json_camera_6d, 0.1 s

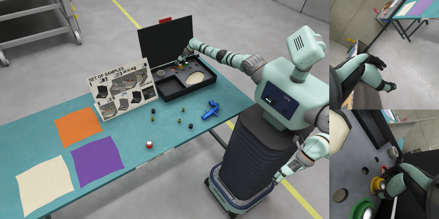R 123 -355 1827, -10 52 85, -88 35 -32, 34, tips 13 15 105, 18 60 105, 4 62 105. L 469 275 925, 0 66 75, 85 -39 34, 50, tips 13 -8 105, 18 -71 105, 4 -71 105. Base. Camera 1180, 0 -66 -75
{"right": {"position": [0.123, -0.355, 1.827], "rotation": [0.466, 0.778, -0.420, -0.879, 0.355, -0.318], "gripper": 0.034, "thumb": [0.013, 0.015, 0.105], "index": [0.018, 0.060, 0.105], "middle": [0.004, 0.062, 0.105]}, "left": {"position": [0.469, 0.275, 0.925], "rotation": [-0.522, -0.636, 0.569, 0.853, -0.392, 0.344], "gripper": 0.050, "thumb": [0.013, -0.008, 0.105], "index": [0.018, -0.071, 0.105], "middle": [0.004, -0.071, 0.105]}, "base": [0.000, 0.000, 0.000]}

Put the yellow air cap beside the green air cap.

{"right": {"position": [0.123, -0.355, 1.826], "rotation": [0.466, 0.778, -0.421, -0.879, 0.355, -0.318], "gripper": 0.036, "thumb": [0.013, 0.014, 0.105], "index": [0.018, 0.062, 0.105], "middle": [0.004, 0.064, 0.105]}, "left": {"position": [0.469, 0.275, 0.925], "rotation": [-0.522, -0.637, 0.568, 0.853, -0.392, 0.344], "gripper": 0.050, "thumb": [0.013, -0.008, 0.105], "index": [0.018, -0.070, 0.105], "middle": [0.004, -0.071, 0.105]}, "base": [0.000, 0.000, 0.000]}
